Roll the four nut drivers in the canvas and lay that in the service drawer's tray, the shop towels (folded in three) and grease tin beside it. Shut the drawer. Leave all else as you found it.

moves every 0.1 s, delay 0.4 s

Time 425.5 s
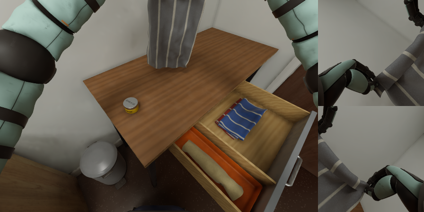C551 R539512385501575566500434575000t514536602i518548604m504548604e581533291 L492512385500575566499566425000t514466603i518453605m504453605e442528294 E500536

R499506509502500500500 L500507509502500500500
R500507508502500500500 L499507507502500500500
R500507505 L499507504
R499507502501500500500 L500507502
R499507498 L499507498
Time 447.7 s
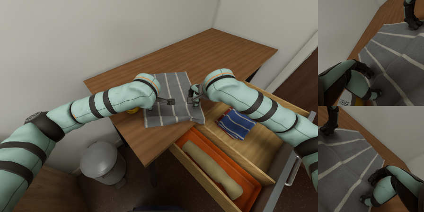C551 R536600335500600501490499600037t512515604i518565605m504564605e601577275 L491600330500600501510501401038t512485605i518435606m503435605e423575289 E500536

Rt501507499m500496500 Lt501488497i500506499m500504499
R500501499t500501500i500499500m500498500 Lt501496499m500504500
Rt500497502i500500501m500498501 L500501498t500501501i500501500m500502500
Rt499496502i500501501m500499501 L500501498t500504502i500499501m500501501
Rt499496502 Lt500504502
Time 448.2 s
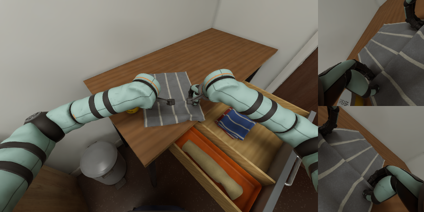C551 R536600334500600502490498600016t514530602i518556604m504559604e601577275 L491600330500600502510502401017t513471602i517443604m503439604e423575288 E500536

R500502499m500499500 Lt500504501
L500502499
Rt500496500 Lt499504501
Rt499494501i500501500m500501500 Lt499506501i500498500
Rt499491501i500502500 Lt499508501i500497500m500500501
Rt499494502i500501501m500500501 Lt500506501i500499500m500501500
Rt499493502 Lt500506502i501500501m500501501
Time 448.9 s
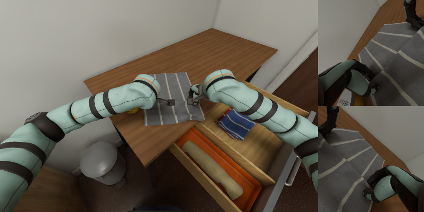C551 R536600335500600502490498600019t513526603i518557605m504558605e602577275 L491600330500600502510502401020t513475603i517442605m503441605e423575289 E500536

Ri500502501m500501501 L500501499i501498501m500500501
Rt500498501i500500501m500499500 Lt500503501i500499500
Rt500504499i500497499m500498499 L500502499t500496499i500503499m500502499
Rt501508498i500494498m500497499 Lt501491498i499507499m500504499
Rt500506499i500495499 Lt501489497i500508498
R499501500t501508498i500495499m500497500 Lt501490497m500504499
R499501500t501507498i500495499m500497500 Lt501493498i500505499
Rt501507498i500495499m500497500 Lm500502500
